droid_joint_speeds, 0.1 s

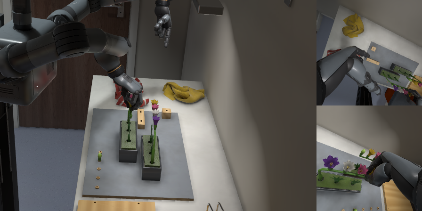R joints 118 44 -100 113 -103 69 -76, 457 34 241, 0 2 -100, 99 -11 0, 0, tips 17 38 123, 24 50 124, 6 57 124, -14 43 56. L joints 35 97 -24 71 -61 102 -112, 488 424 388, -11 -85 -52, -26 -48 84, 70, tips 17 12 122, 29 -105 124, 6 -44 75, -13 -41 66. Torso joints 726. Base. Camera 752 -1475 1092, -11 87 -48, 98 18 9

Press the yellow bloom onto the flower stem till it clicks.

[-0.02, -0.02, -0.01, -0.01, -0.03, -0.01, 0.02, 1.00, 0.000, 0.000, 0.000, 0.000, 0.000, 0.000, 0.000, 0.000, 0.000, 0.000, 0.000, 0.000, 0.00, 0.00, 0.00, 0.00, 0.00, 0.00, 0.00, 0.26, 0.000, 0.000, 0.000, 0.000, 0.000, 0.000, 0.000, 0.000, 0.000, 0.000, 0.000, 0.000, 0.000, 0.000, 0.000, 0.00]
